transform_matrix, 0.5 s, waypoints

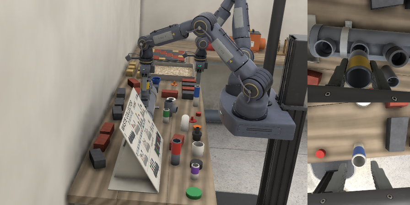R 279 -300 158, 0 -1 -100, 0 -100 1, 43. L 559 -5 210, 0 0 -100, 0 -100 0, 39. Base. Camera 415 1753 859, 5 -92 -38, -100 -7 5
right matrix: 1.000 0.000 0.000 0.279 0.000 -1.000 -0.005 -0.300 0.000 0.005 -1.000 0.158; gripper: 0.043
left matrix: 1.000 -0.002 0.002 0.559 -0.002 -1.000 0.001 -0.005 0.002 -0.001 -1.000 0.210; gripper: 0.039
base: 0.000 0.000 0.000

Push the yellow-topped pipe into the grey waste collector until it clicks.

right matrix: 1.000 0.000 -0.002 0.280 0.000 -1.000 0.002 -0.301 -0.002 -0.002 -1.000 0.098
left matrix: 1.000 0.000 -0.002 0.561 0.000 -1.000 0.002 -0.007 -0.002 -0.002 -1.000 0.171; gripper: 0.029
